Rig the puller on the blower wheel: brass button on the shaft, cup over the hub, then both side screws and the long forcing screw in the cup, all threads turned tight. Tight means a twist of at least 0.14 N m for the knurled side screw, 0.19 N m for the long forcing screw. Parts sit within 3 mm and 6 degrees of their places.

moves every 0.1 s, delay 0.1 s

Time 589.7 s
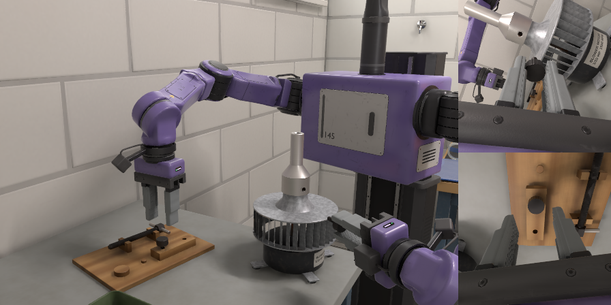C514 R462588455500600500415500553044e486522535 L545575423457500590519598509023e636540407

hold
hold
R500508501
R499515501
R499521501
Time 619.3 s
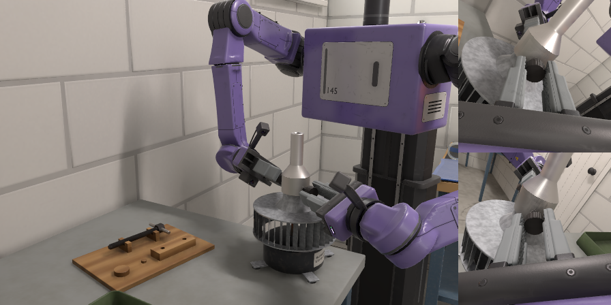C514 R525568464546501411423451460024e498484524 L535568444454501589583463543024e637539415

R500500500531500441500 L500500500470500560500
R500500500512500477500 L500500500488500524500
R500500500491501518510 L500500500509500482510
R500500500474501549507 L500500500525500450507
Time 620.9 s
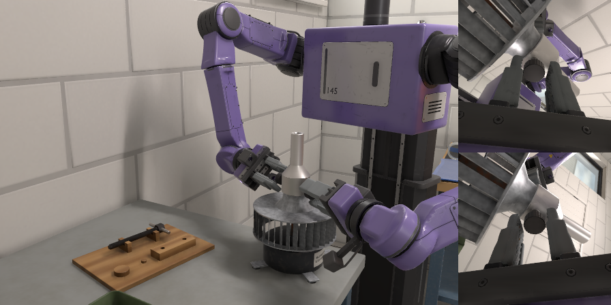C514 R525568464545499411569437536031e491487530 L535568444454500589439427468031e635534412

R500499501466500567500e494502507 L500500500534500433500
R500500501466500566500 L500500500534500433500
R500500500466500566500 L500500500534500433500e497493497
R500500500466501566500 L500500500534500434500
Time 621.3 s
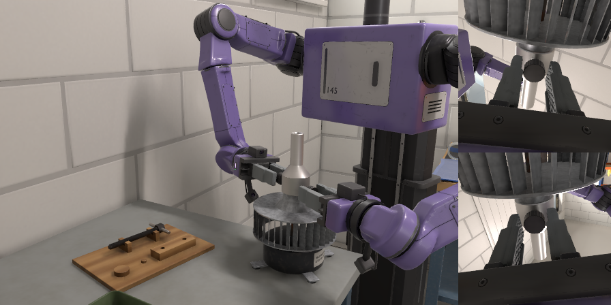C514 R525568464546499411587520545031e488487533 L535568444454500589411506454031e634530410

R500500500466501567500 L500499501534500434500
R500500501466501567500 L500499501534500433500
R500500500466500567500 L500500500534500433500
R500500500466500567500 L500500500534500433500
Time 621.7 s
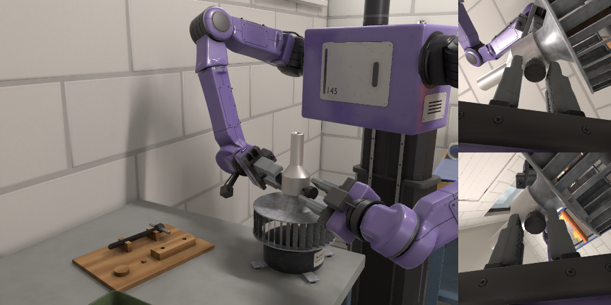C514 R525568464546500411543588521031e485489537 L535568444454500589447580472031e633527409

R500500500466500567500 L500500500534500434500
R500500500466500566500 L500500500534500434500e495492498
R500500501470500559500 L500500500531500441500
R500500500488500524500 L500500500513500476500
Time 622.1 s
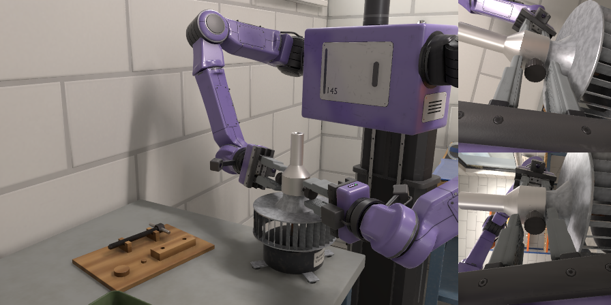C514 R525568464546500411468593483031e482491542 L535568444454501589521597510031e631523408

R500500500509500483490 L500500500491500517490
R500500500525500452500 L500500501475500548500
R500499500531500439500 L500500500469500561500
R500499500533500435500 L500499500467500565500
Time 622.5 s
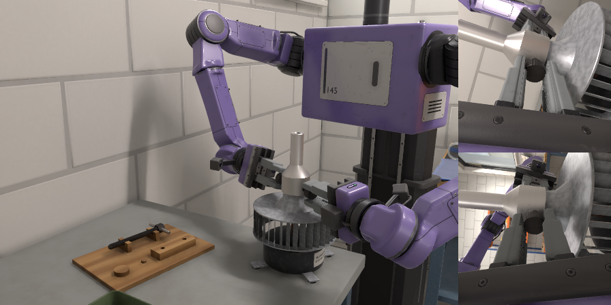C514 R525568464546500411483598491024e482491542 L535568444454500589505600502024e631524408

R500499500533500435496 L500499500466500566496
R500499500533500434500 L501499500466500566500
R500499500533500434500 L501500500467500565500e506512504
R500499500534500434500 L501500500467500565500
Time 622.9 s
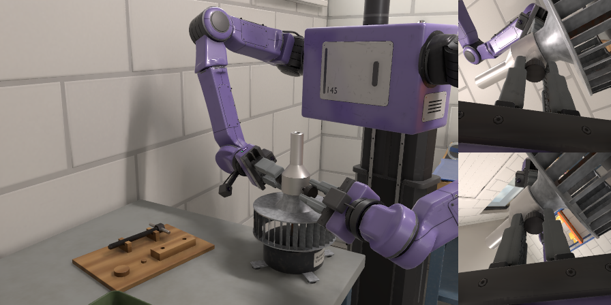C514 R525568464546500411555579528024e485489538 L535568444454500589436569467024e632527409

R500499500533500435500 L500500500467500565500
R500499500533500435500 L500500500466500566500
R500500500533501434500 L500500500466500566500
R500500499533500434500 L500500500467500566500
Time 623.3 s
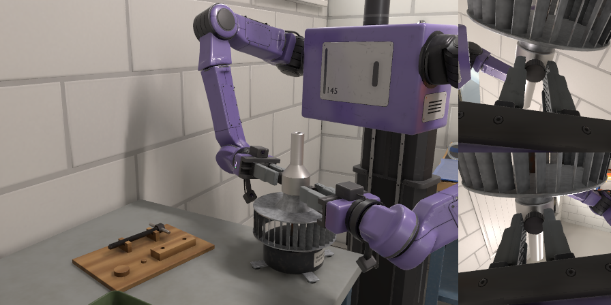C514 R525568464546500411589505546024e488488534 L535568444454500589411490455024e634531411

R500500499533500434500 L500500500467500565500
R499499499533500435500 L500500500467500565500e504511505
R499499499533500435500 L500500500467500566500
R499499499533500434500 L500500500467500566500
